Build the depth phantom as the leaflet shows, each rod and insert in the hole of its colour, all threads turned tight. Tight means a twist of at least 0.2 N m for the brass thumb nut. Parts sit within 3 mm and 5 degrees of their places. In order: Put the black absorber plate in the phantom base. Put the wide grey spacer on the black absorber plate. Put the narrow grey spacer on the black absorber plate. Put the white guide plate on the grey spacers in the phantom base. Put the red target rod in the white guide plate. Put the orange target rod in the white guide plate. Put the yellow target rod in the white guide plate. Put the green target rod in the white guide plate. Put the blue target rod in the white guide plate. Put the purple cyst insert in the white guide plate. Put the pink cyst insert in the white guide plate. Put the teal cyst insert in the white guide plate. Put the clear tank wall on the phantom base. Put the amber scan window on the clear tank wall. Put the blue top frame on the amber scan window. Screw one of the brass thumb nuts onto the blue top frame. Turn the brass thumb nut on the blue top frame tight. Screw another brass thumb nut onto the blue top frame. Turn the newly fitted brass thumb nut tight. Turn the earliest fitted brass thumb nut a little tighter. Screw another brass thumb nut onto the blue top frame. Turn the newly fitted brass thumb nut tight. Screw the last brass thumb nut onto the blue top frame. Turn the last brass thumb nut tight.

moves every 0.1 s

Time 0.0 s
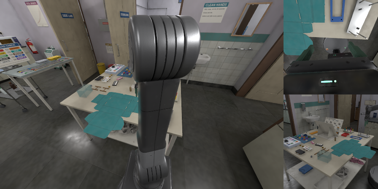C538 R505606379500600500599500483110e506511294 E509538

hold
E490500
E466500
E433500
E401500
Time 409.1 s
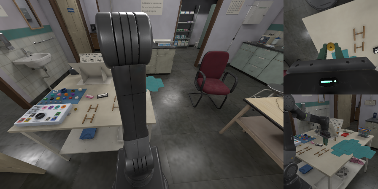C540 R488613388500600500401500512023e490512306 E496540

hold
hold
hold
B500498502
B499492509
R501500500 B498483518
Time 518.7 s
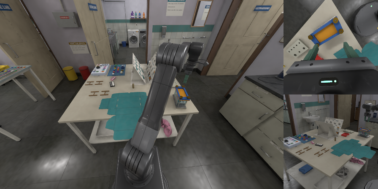C540 R588601413500600500449500414080e528532343 E496540

done
